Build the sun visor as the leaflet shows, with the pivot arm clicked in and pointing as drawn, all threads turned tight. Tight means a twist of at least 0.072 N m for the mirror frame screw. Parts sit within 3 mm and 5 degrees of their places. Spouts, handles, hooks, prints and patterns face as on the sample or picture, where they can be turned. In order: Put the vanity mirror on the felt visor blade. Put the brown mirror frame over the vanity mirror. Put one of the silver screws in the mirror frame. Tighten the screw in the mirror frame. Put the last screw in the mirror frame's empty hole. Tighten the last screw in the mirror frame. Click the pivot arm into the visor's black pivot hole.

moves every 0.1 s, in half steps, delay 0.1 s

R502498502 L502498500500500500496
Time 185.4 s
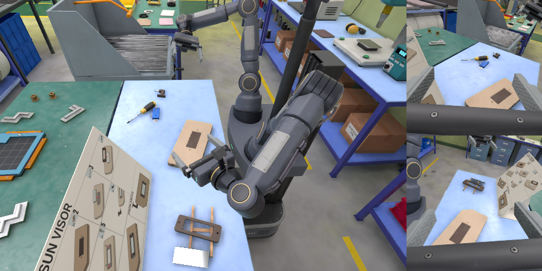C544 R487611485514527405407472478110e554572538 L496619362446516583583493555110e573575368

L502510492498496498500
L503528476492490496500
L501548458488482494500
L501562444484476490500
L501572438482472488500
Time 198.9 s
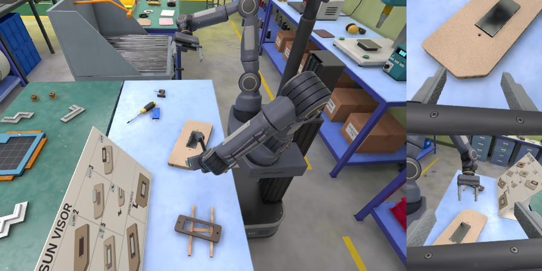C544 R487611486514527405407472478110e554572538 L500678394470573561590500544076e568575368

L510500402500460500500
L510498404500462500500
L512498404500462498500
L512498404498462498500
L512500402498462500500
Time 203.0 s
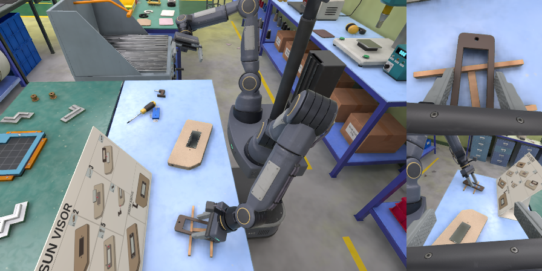C544 R487611486514527405407472478110e554572538 L501690334436575517526500597057e569582357

hold
L502474506500504500500
L500448516500512500500
L499438544498524500500
L498442572500534502500
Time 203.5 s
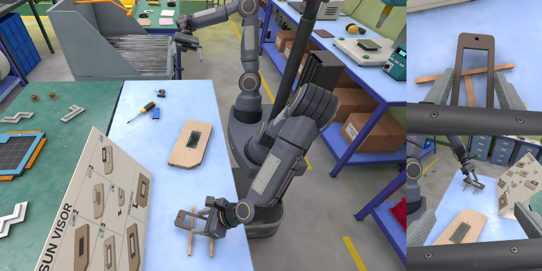C544 R487611485514527405407472478110e554572538 L501682338438575522534500594057e570578363

L496458594500538502500
L496476604500540500500
L496488606500540500500
L498494604502538500500
L498498604502538500500
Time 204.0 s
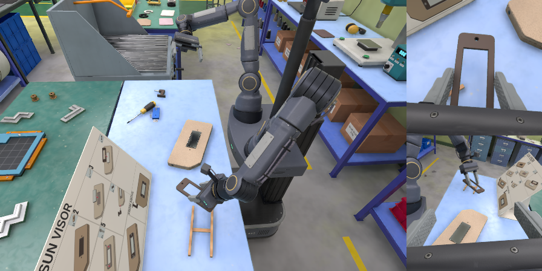C544 R487611486514527405407472478110e554572538 L500676364449575543564500576057e572574370

L498498606500540500500
L498498604500540500500
L500498604500540500500
L500498604500538500500
L500498604502538500500
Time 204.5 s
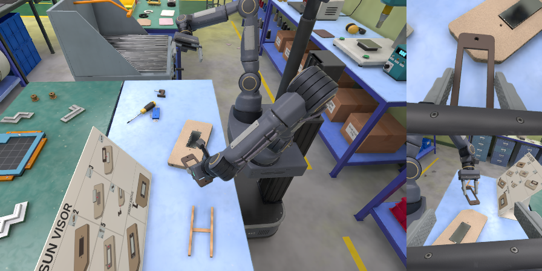C544 R487611486514527405407472478110e554572538 L499676392468575558588500548057e569574370

L500500600502538500500
L500500602500540500500
L500498602500538500500e456518481
L498498602500538500500e446520483
L500500598502538500500
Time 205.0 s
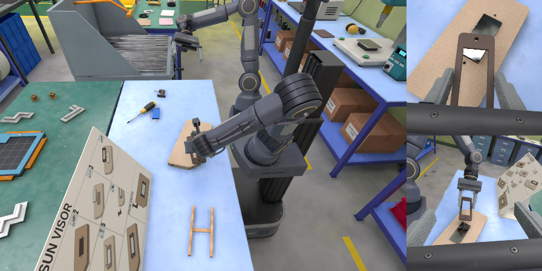C544 R487611486514527405407472478110e554572538 L498676419491575566599500515057e558578366

L500502602502540500500
L500508598500538502500
L500514590500536502500
L500520570500530500500
L501522544500520500500
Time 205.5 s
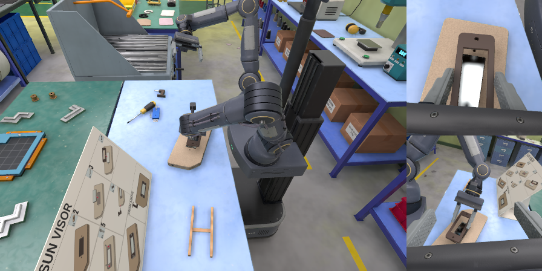C544 R487611486514527405407472478110e554572538 L498679443513575565598500481057e538585368

L502520516502510500500
L500516498
L498512490
L498508492
hold
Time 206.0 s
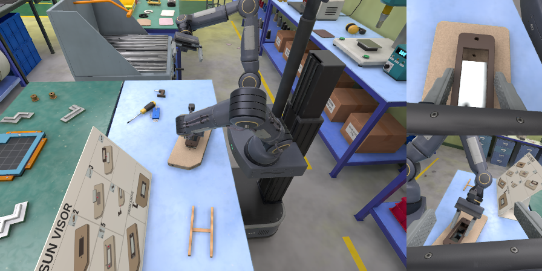C544 R487611486514527405407472478110e554572538 L497683445516574565597500476057e533588368

L502500498
hold
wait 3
L498502488
L496506480
L496508482
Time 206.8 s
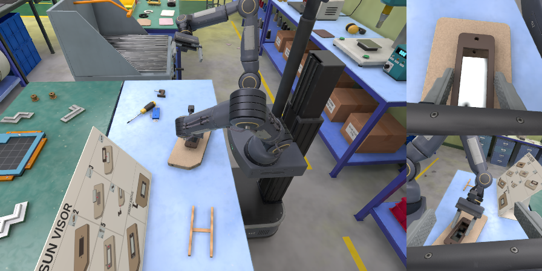C544 R487611486514527405407472478110e554572538 L497684442516574565597500476057e533588367

L498508490
L500508496
L502508498
L502508500
L502508500
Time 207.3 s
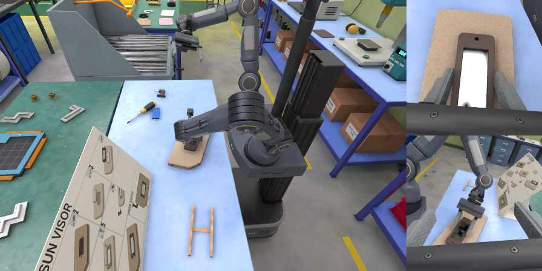C544 R487611486514527405407472478110e554572538 L496687441516574565597500476057e532590366

L502504500
hold
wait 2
L502498500500500502516
hold
hold
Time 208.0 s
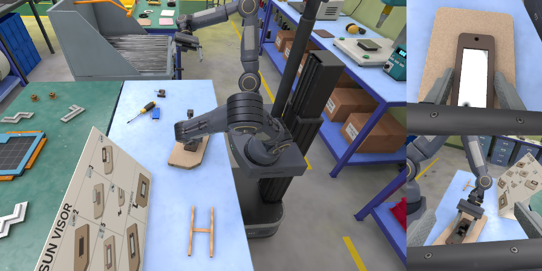C544 R487611486514527405407472478110e554572538 L497687441516574565597500476057e531590366

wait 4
L502498500
hold
hold
hold
R494518502508496500460 L500478494502498498460
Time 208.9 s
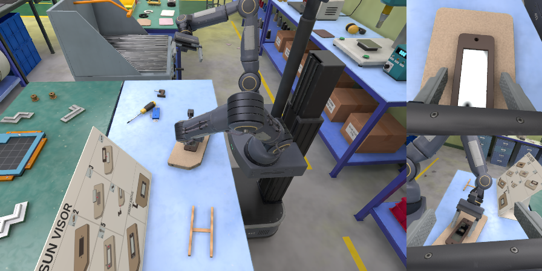C544 R487611486514527405407472478110e554572538 L497687441516574565597500476073e532590366

R484538504518492502460 L496460484504492498460
R474554505526488503460 L489456468510482498460
R468566505532486505500 L487464454516474498460
R466572505534484507500 L483476444520472498473
R466572509534484507460 L481484440520472498500
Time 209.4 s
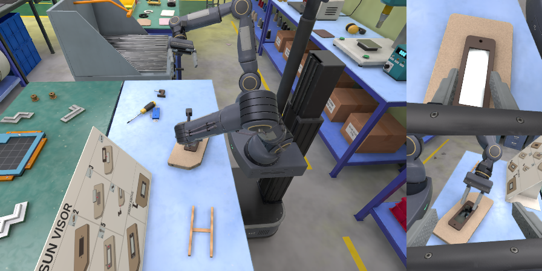C544 R481624487522546414410475464090e542575539 L494679433507568573600500491031e543587361

R464572511534484509460 L481490438520470500500e535516459
R462574511534484511460 L481496438520470502500
R462574509534484511467 L481504436520470502500
R464572511534484513500 L481512440520470502500
R462572513534484515500 L481522444520470504500
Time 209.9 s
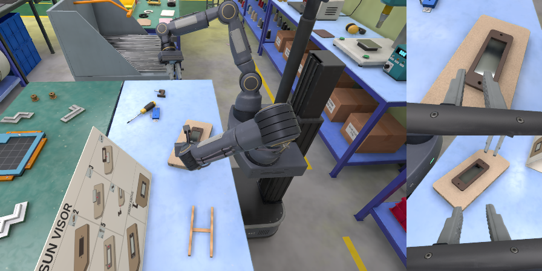C544 R470644490529572436419483444021e527580536 L488678417485553583598500518024e551592351

R462570511532484515500 L483528452518474504500
R460570511532484517500 L489532466512480504500
R458572513532484519500 L493534476506488502500
R458568513530484519500 L498530490
R458568513530484521500 L500524498500498500500
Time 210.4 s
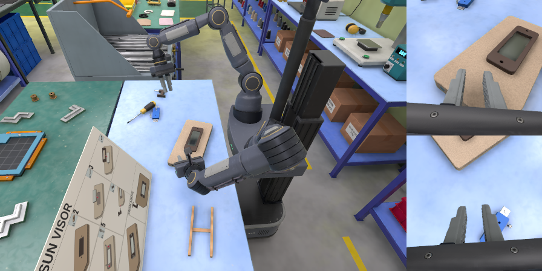C544 R459663493524590464431491429021e516584529 L484686406468543585593500536024e552601342

R458570513530484523500 L502514500
R458566511528484523500 L502504500
R456564511526484523500
R456560511524484523500
R462548509520486520500
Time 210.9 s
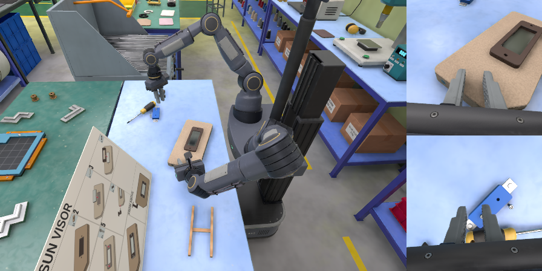C544 R447681496509599491444498418021e509589521 L484688406467542585593500536024e551603341

R472534507514490516500
R486516504
hold
hold
hold
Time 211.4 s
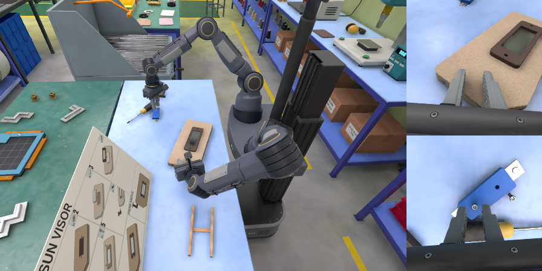C544 R442687497500600500449500414021e507590518 L484688406467542585593500536024e551603341

hold
hold
R504498502
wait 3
R500508500
R500518500
R500522500
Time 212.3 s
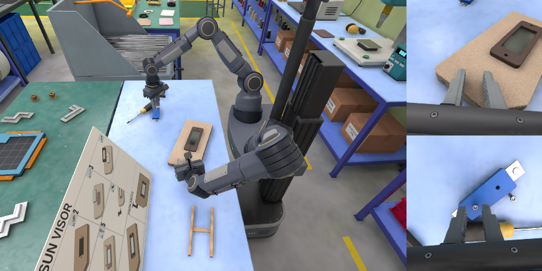C544 R442688497500600500449500414021e506591518 L484688406467542585593500536024e551603341

R500516500
hold
hold
R502498502500500500479
hold
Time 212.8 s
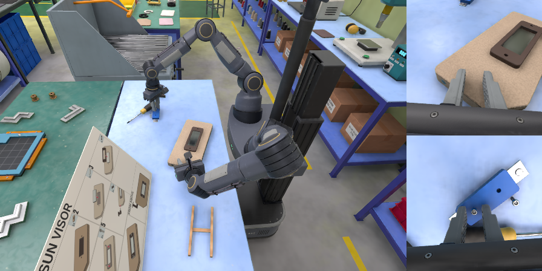C544 R442691497500600500449500414021e505592518 L484688406467542585593500536024e551603341

hold
hold
hold
hold
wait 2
R504478498500486500500
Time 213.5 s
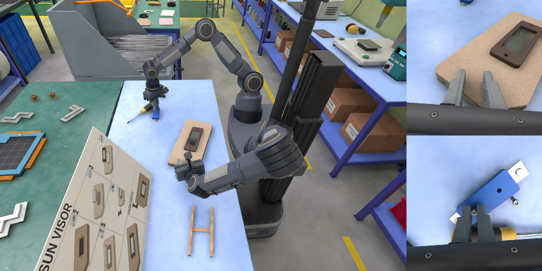C544 R442691497500600500449500414007e505592518 L484688406467542585593500536024e551603341

R506454492500468500500
R514442480500436502500
R523448470500410500500
R531458459500398500500
R535470451500394500500
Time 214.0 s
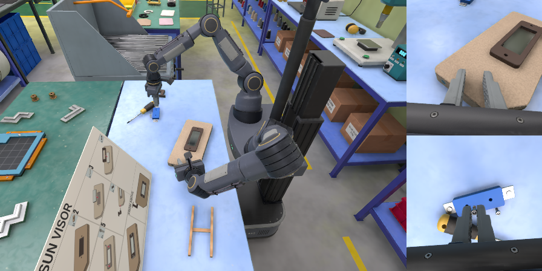C544 R446679490500600500508500400007e510587521 L484688406467542585593500536024e551603341

R539480445500392500500e506498510
R541488445500394500500
R541494445500394500500
R541496441500392500500
R541498443500396500500
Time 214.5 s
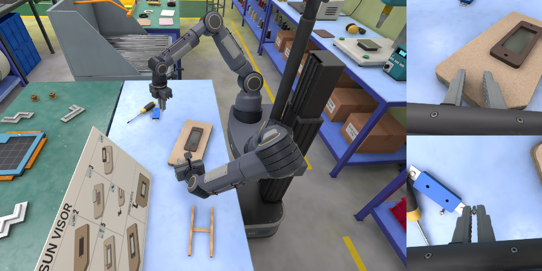C544 R456676475500600500588500453007e511587522 L484688406467542585593500536024e551603341

R541500443500394500500
R541500443500394500500
R541500443500394498500
R541498443500392500500
R541498445500392500500
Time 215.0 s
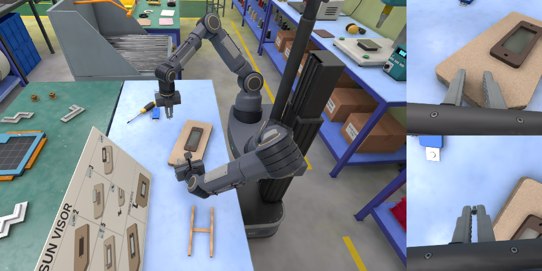C544 R467676460500600500589500546007e508589519 L484688406467542585593500536024e551603341

R541498443498392500500e476522489
R541500443498394500500
R541500443500394500500
R541500443500392500500
R541500443500390500500
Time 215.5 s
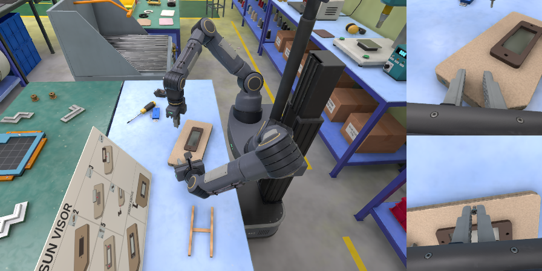C544 R478676444500600500509500600007e502594514 L484688406467542585593500536024e551603341

R539502445498394500500
R541504443500392500500
R539506445500396500500e473534461
R539510447500396500500e473538459
R537514451498402500500e477538459
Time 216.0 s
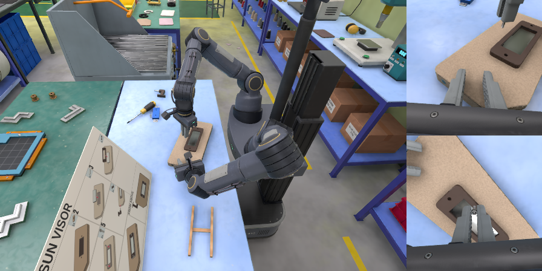C544 R488678429500600500422500563007e496602505 L484688406467542585593500536024e551603341

R529518463498420500500
R519520476498442500500
R510516488500468500500
R504510498500490500500
R502504502
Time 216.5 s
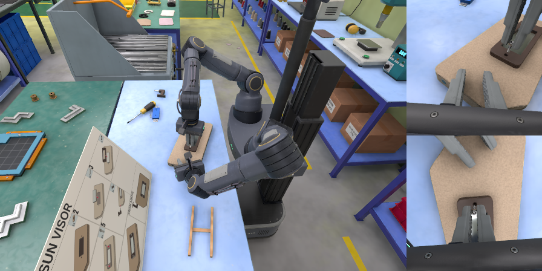C544 R492682422500600500402500522007e493608499 L484688406467542585593500536024e551603341

hold
hold
R500500500
hold
R500504502
R500506502
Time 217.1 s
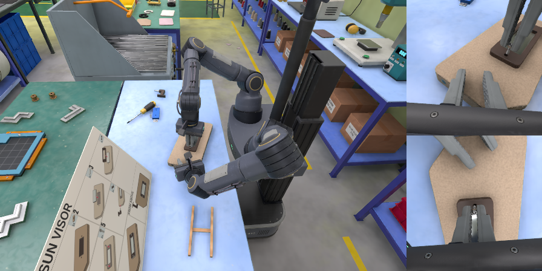C544 R492683422500600500403500522007e493608499 L484688406467542585593500536024e551603341

R502506502
R502506502
hold
hold
hold
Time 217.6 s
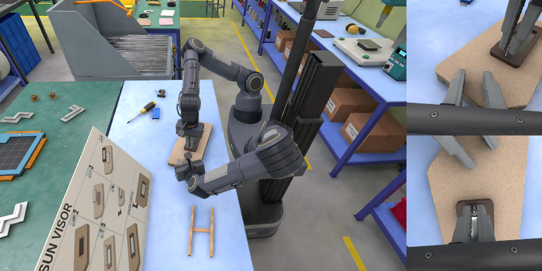C544 R492685422500600500403500523007e492609499 L484688406467542585593500536024e551603341

R502508502
R502516502500506500500
R500514502500542500500
R502508502500584500500
R502508502500604500500 L502504502
R502508502500606500500e514482490
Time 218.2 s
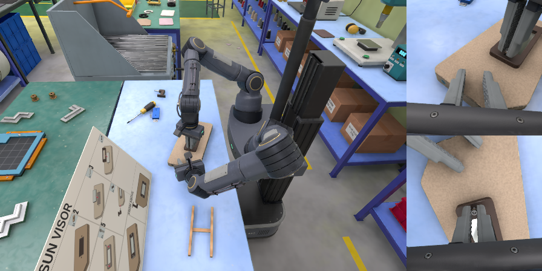C544 R492686422500600500419500558007e495605498 L484688406467542585593500536024e551603341

R502508502500610500500e514482490
R500508502500608500500e516480488
R500508502500610500500e518476486
R500508502500610500500e518478486
R502508502500610500500
